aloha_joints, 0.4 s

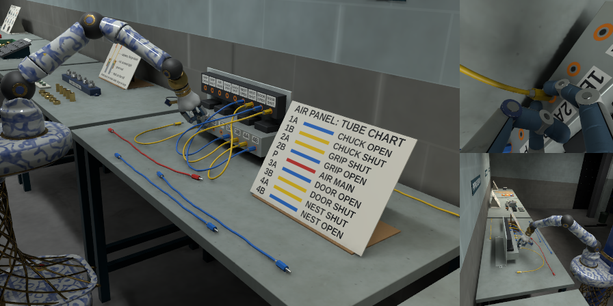R joints 7 48 -40 84 62 47 -71, 624 -290 75, 44 -1 -90, 90 0 44, 28, tips 0 28 102, 17 9 147, -17 9 146. Torso joints 523. Base. Camera -287 -1720 609, 56 75 -36, 81 -59 2
[0.127, 0.844, -0.696, 1.461, 1.081, 0.827, -1.245, 0.20, 0.000, 0.028, 0.102, 0.017, 0.009, 0.147, -0.017, 0.009, 0.146, 0.523, 0.000, 0.000, 0.000]

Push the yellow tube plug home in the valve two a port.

[0.172, 0.775, -0.621, 1.601, 1.203, 0.728, -1.436, 0.20, 0.000, 0.028, 0.103, 0.017, 0.009, 0.147, -0.016, 0.009, 0.147, 0.523, 0.000, 0.000, 0.000]
